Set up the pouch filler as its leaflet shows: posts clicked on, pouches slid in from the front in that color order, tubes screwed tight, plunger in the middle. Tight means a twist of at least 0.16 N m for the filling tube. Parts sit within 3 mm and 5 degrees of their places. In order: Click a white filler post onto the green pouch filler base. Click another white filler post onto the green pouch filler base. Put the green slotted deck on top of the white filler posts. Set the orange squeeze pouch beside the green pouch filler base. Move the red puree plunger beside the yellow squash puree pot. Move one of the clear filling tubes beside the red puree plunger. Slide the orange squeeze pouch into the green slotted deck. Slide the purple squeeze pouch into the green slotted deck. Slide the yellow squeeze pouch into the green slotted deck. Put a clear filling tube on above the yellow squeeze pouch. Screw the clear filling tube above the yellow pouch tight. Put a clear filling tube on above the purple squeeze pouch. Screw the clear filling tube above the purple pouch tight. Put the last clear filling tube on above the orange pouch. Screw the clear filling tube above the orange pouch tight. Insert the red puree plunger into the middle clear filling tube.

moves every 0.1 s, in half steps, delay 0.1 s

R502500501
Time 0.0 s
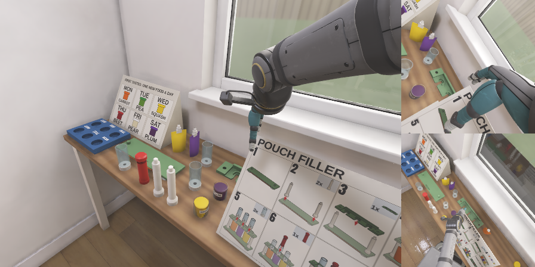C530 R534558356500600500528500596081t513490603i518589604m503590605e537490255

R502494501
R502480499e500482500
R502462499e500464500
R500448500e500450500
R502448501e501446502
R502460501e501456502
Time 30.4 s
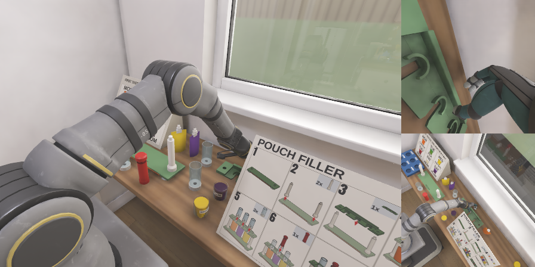C530 R559616390544584467560500580040t512513604i518565606m503566605e488523337

R500540497
R500550497
R500544500
R500528500
hold
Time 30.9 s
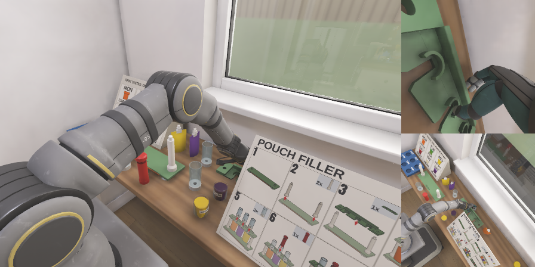C530 R558624390544584467560500580040t512513604i518565606m503566605e488528339

hold
hold
hold
Rt500505500i500494499m500495500
R503498500
Rt500505500i500494500m500495500
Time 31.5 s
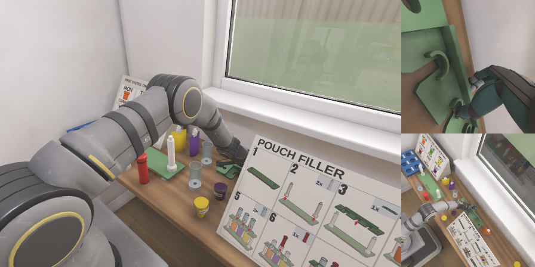C530 R559624390544584467560500580033t512516604i518561605m503562605e488529340

Rt500504500i500496500m500495500
Rt500504500i500496500m500496500
Rt500504500i500501500m500495500
Rt500499500i500499500m501500500
Rt501506499i500496499m500499499
Rt501512497i500491498m500497498
Rt501517496i499490497m500495498
R497476500t501515496
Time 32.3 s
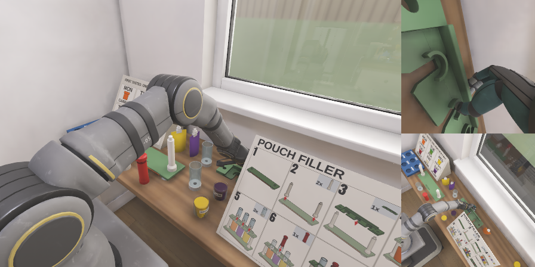C530 R559624390544584467560500580025t513520604i518557605m503558605e488529339

R492436499t501515496i499490497m500494499
R484394499
R474368499t501515496
R462362506
R446368518
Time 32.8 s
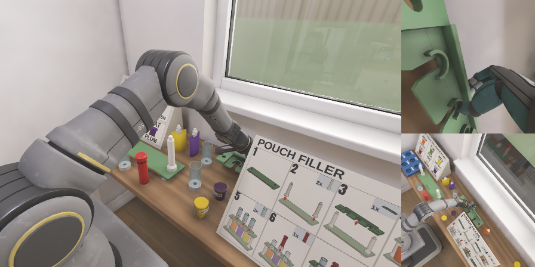C530 R555605390544584468560499580024t513520604i517557605m503557605e485514335

R425388537
R405412554
R392436566
R385456577
R380466580e465506524
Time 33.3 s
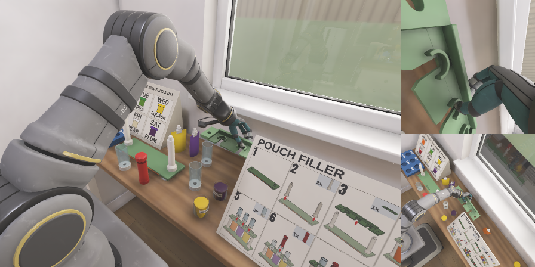C530 R537587401544584467560500580024t513520604i517557605m503557605e476505333

R378474577
R376472571t499515496
R373470564
R368466554
R365462544
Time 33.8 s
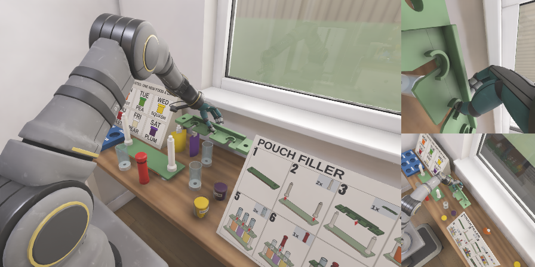C530 R510582416544584467560500580024t513520604i517557605m503557605e468507338

R364460532
R361462525
R358468522
R359476519
R356490518
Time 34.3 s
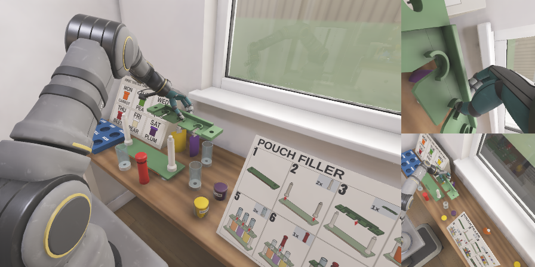C530 R481575422544584467560500580024t513520604i517557605m503557605e456509341

R356500518
R365514517
R380528513
R410530510
R448522504
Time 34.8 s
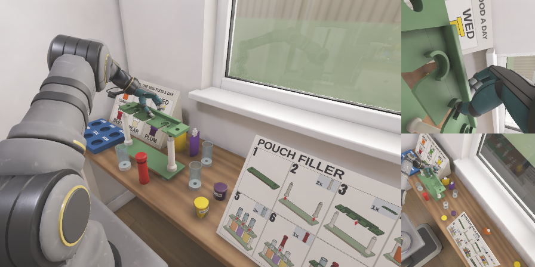C530 R455578426544583467560500580024t513520604i517557605m503557605e443518346

hold
hold
hold
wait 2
R503506500496500501500
R504516502493498500500
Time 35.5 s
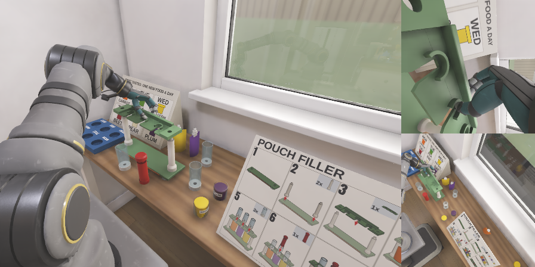C530 R452580426544584467560500580024t513520604i517557605m503557605e442520346

R504522502
R501522502
R502524499499500498500
R502524499
R502518499
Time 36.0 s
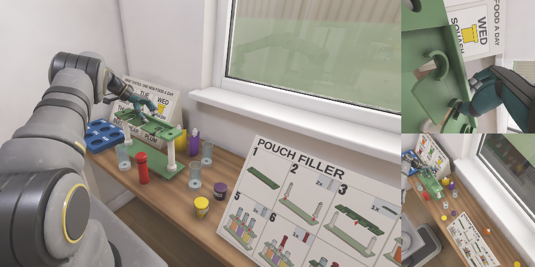C530 R452584426545582465559502580024t513520604i517557605m503557605e441524348

hold
hold
hold
R502500499t499508498i500495499m500497499
Rt501500500i500499500m500499500
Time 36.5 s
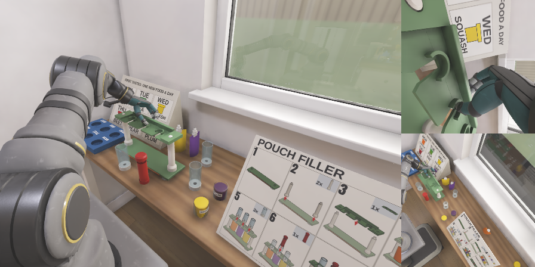C530 R452586426545582465560502580024t512520604i517557605m503557605e441525348

Rt500499500i500501500m500501500
Rt500499500i500502500m500502500
Rt500498500i500502500m500502500
Rt500497500i500503500m500503500
Rt500493500i500506500m500506500
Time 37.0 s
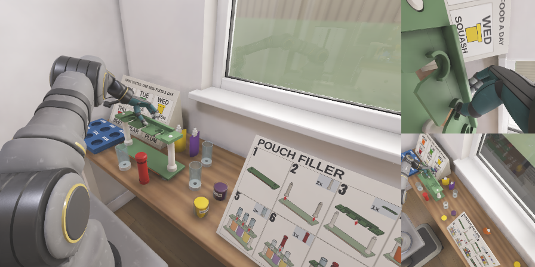C530 R452586426545582465559502580030t512518604i517560605m503560605e441525348

Rt501495500
Rt501497500
hold
hold
hold
R502460499
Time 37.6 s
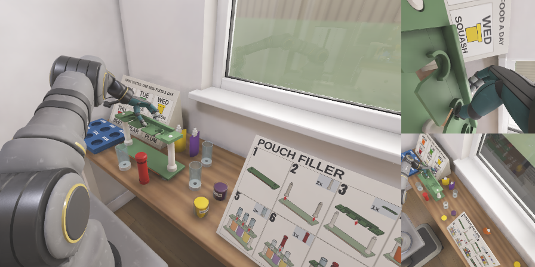C530 R452586426545582465559502580040t513513604i517565605m503565605e441525348

R506424498502500503500
R529404486505502506500e533432477
R560412473507504510500
R590438457508506511500
R610464447510506513500
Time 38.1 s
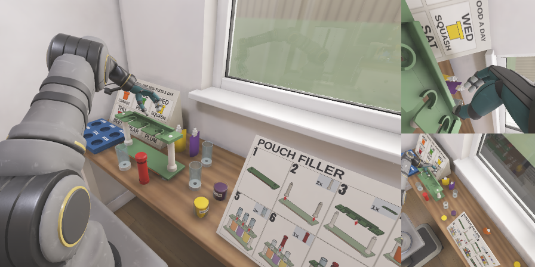C530 R459571423541585467561502580040t513513604i517565605m503565605e448511343

R623482440508506511500
R627490439508506511500
R629494438508506511500
R630494440508506511500
R629494438510506513500
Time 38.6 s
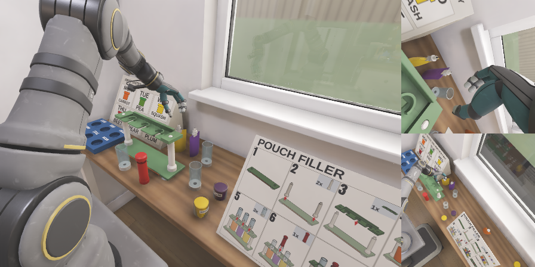C530 R485569411532590471563502577040t513513604i517565605m503565605e460496330

R627494439510506513500
R627494439508506511500
R628494441507506512500
R630494440507506512500
R630494440508506511500
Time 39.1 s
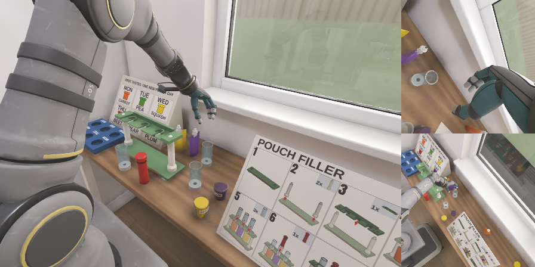C530 R511568399523594476566503575040t513513604i517565605m503565605e468490319

R627496439508506511500
R627496439508506511500
R630496440508506511500
R630494440508506511500e558510471
R630494440508506511500
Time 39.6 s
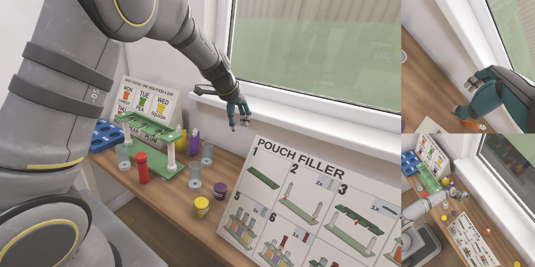C530 R537568387514597480569504572040t513513604i517565605m503565605e477490313

R627494439508506511500
R627496439508506511500
R627496439508506511500
R628496441508506511500
R628496441508506511500
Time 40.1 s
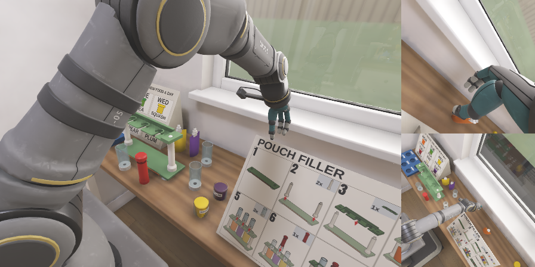C530 R563567375505599486572506569040t513513604i517565605m503565605e491496307

R630496440508506511500
R621496441508504511500
R586498458506504508500
R546498475
hold
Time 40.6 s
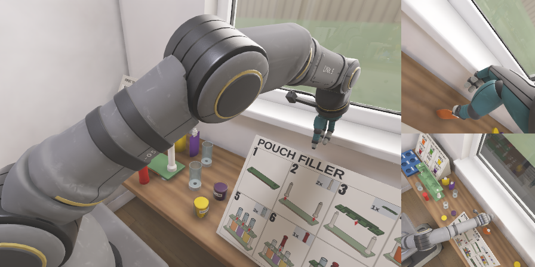C530 R584566365497599490573509567040t513513604i517565605m503565605e504509304

hold
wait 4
R500500503
hold
hold
R498500501
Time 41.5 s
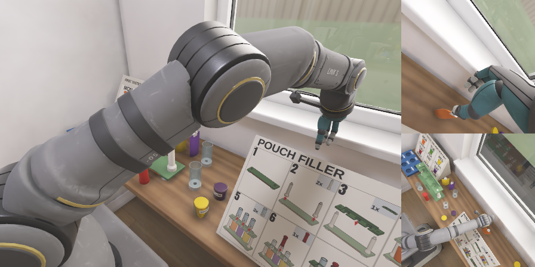C530 R584566365498600490574508567040t513513604i517565605m503565605e504509305

hold
hold
hold
B500496500
B500483500
B501468501
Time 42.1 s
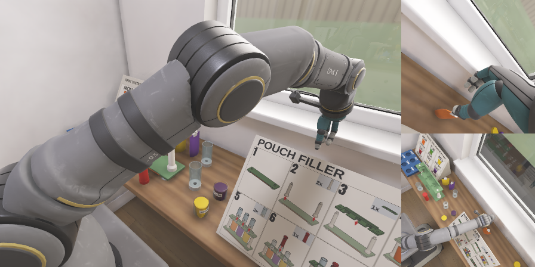C530 R585566364498599490574508567040t513513604i517565605m503565605e506509303

B502458502
R505502496 B501458502
B501467501
B500483501
hold
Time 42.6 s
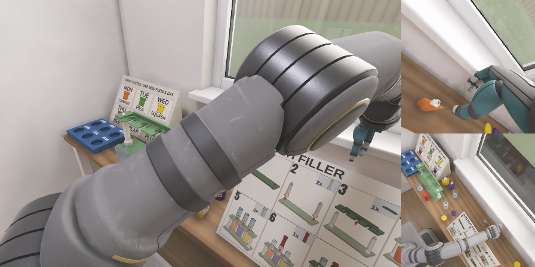C530 R601566353497600491573508568040t513513604i517565605m503565605e521509293

hold
hold
hold
hold
hold
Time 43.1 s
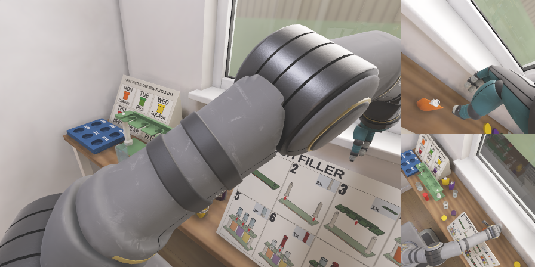C530 R600566353498600490573508568040t513513604i517565605m503565605e520509293

R502544499502500503500
R503586498503500508500
R505616496504500509500
R503614498503500508500
R500580497
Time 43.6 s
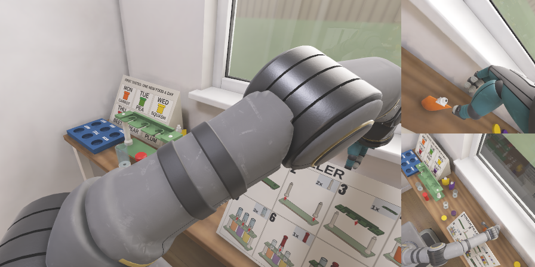C530 R601582353494599492573510568040t513513604i517565605m503565605e524514293

R499542498
hold
hold
hold
hold
R498516501501502502500t500506500i501495500m501494500
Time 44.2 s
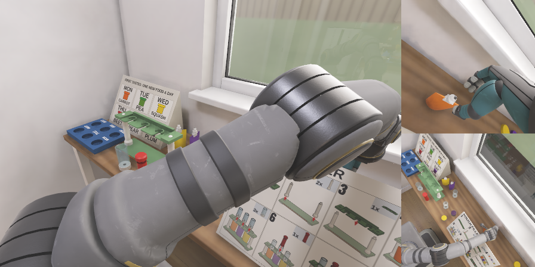C530 R600587353493599493573510568040t513513604i517565605m503565605e525516293

R496532501501504502500
R496542501i500495500m500494500
R498536501t500504500i500496500
R498524501t500502500i500499500
Rt500507499i500496499m500497499
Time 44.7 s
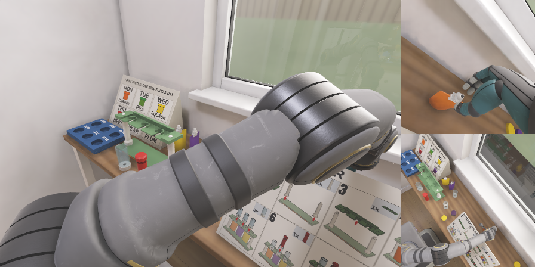C530 R600594353492599493574511566027t513519604i518559605m503558606e526518294

Rt500499500i499500500m500499500
Rt500505499i500496499m500498499
Rt500499500i500500501m500501500
Rt500503500i500499500m500499500
R500498500503502498500t500498501i500501501m500501501
R499498498508502491500i500501500m500501500
R499498498509500488500
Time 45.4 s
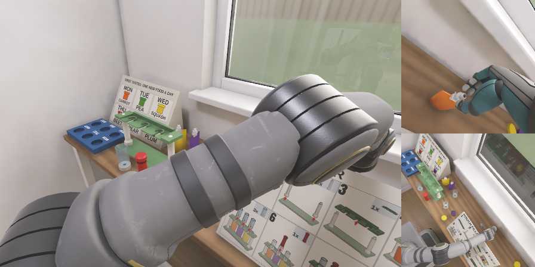C530 R600594353493600494574509566022t513522604i518557605m503557605e526518293

hold
hold
R500500500502500499500
hold
hold
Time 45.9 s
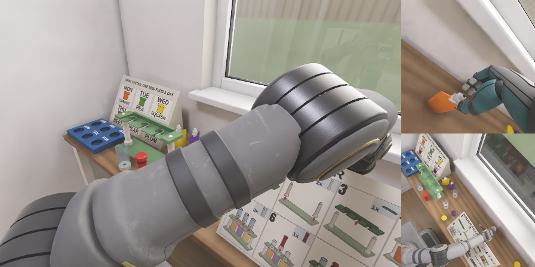C530 R600594353497600498574503567024t513521605i518558605m503558605e525516292

Rt500504500i500498500m500498500
Rt500506500i500495500m500496500
R499500498m500496500
Rt500505500i500495500m500495500
Rt500505500i500495500m500495500
R500498500t500505500i500495500m500495500
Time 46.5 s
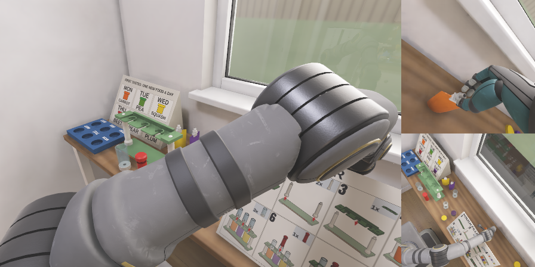C530 R599594353497600498575504567012t513528605i518552605m503553605e525516292

Rt500505500i500495500m500495500
Rt500505500i500495500m500495500
Rt500500499i500500499m500495500
Rt500500499i500500499m500495500
Rt500506499i500496499m500500499
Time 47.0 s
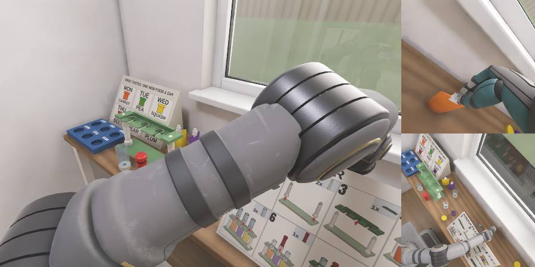C530 R600594353497600498575503567004t513530605i518548606m503546606e525516292

Rt500509498i500494499m500500499
R500492500t500508498
R500460500t500506498m501498499
R500422500
R500388500
